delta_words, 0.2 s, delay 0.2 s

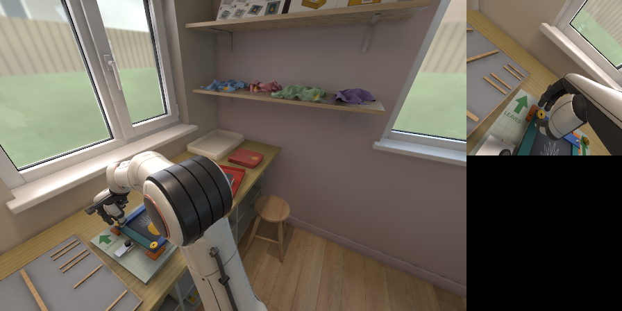R -467 585 503, 1 100 1, -89 0 45, 31, tips 21 40 176, 34 92 178, 9 93 177, -14 57 94, -31 56 85. Base. Camera 1452, 0 49 87, 100 0 0

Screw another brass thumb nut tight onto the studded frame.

R down 1 tipnear 1 ccw 22 open 1t500500500i500500500m500500500r500500499l500500500 B500500500
